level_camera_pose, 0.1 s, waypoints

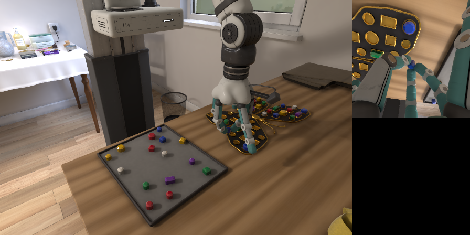R 140 329 489, 0 100 0, -100 0 5, 12, tips 0 -14 147, 110 -36 132, 8 11 147, -9 12 147, -107 -35 134. Camera 385, -1 52 86, 100 2 0
R535582372500600500400500505012t500500500i500500500m500500500r500500500l500500500

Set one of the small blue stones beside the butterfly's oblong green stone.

R538583377500600500401500512008t500502499m498498500r502498500l499500500
